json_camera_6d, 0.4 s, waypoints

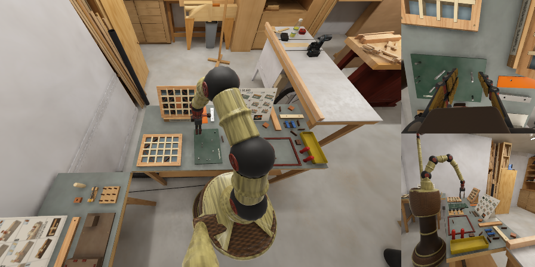R -23 -35 1059, -1 50 86, -16 -85 49, 54. Base. Camera 1891, 0 -50 -87
{"arm": {"position": [-0.023, -0.035, 1.059], "rotation": [-0.988, 0.129, -0.087, -0.156, -0.855, 0.495], "gripper": 0.054}, "base": [0.000, 0.000, 0.000]}

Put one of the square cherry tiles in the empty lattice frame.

{"arm": {"position": [0.132, -0.065, 1.077], "rotation": [-0.997, -0.068, 0.038, 0.078, -0.865, 0.497], "gripper": 0.054}, "base": [0.000, 0.000, 0.000]}
